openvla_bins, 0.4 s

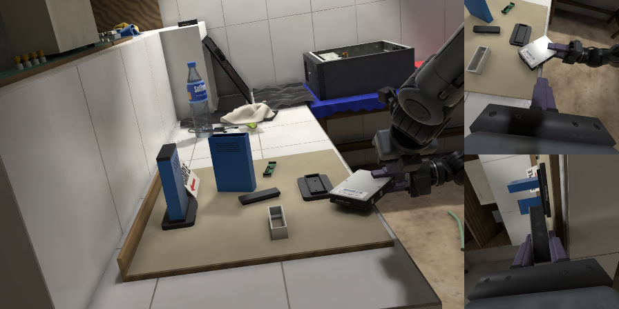R 365 68 1099, -98 17 10, 19 92 34, 30. L 316 20 864, 12 40 91, 99 -14 -6, 0. Base. Camera 529, -16 -93 -33

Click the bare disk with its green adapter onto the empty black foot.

101 110 121 140 128 116 1 128 128 128 128 128 128 1 128 128 128
